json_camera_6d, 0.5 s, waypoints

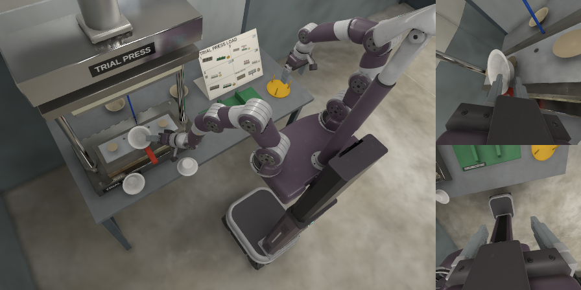R 332 -308 1317, -7 52 85, 82 -46 34, 94. L -318 -29 1410, -91 -5 42, 41 14 90, 27. Base. Camera 2209, 7 -52 -85
{"right": {"position": [0.332, -0.308, 1.317], "rotation": [-0.565, -0.724, 0.396, 0.823, -0.456, 0.340], "gripper": 0.094}, "left": {"position": [-0.318, -0.029, 1.410], "rotation": [0.105, -0.989, 0.101, 0.412, 0.136, 0.901], "gripper": 0.027}, "base": [0.000, 0.000, 0.000]}

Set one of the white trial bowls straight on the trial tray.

{"right": {"position": [0.332, -0.308, 1.317], "rotation": [-0.565, -0.724, 0.397, 0.823, -0.456, 0.339], "gripper": 0.094}, "left": {"position": [-0.318, -0.033, 1.404], "rotation": [0.105, -0.989, 0.101, 0.412, 0.136, 0.901], "gripper": 0.000}, "base": [0.000, 0.000, 0.000]}
